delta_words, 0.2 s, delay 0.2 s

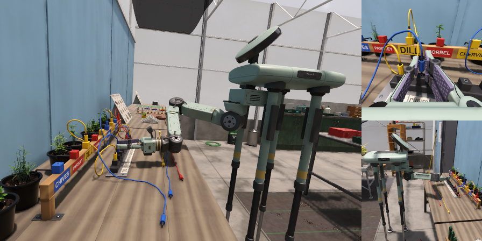R -242 259 780, -96 4 -28, -28 -1 96, 12. Base. Camera 1174, 1 16 99, 100 -8 0

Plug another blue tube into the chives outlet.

R right 1 down 21 tipaway 0 close 12 B500500500
